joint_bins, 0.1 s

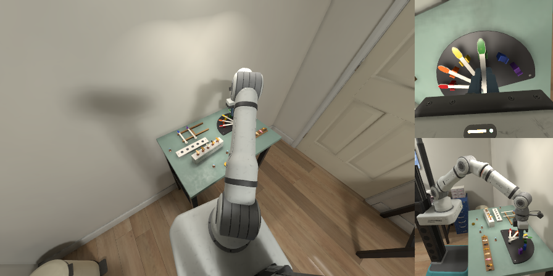R joints 31 55 67 0 58 -28, 647 -348 61, 0 0 -100, -4 -100 0, 9. Torso joints 478. Camera -4 120 706, 60 -25 -76, -39 -92 0

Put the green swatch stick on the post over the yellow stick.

128 128 128 128 128 129 0 128
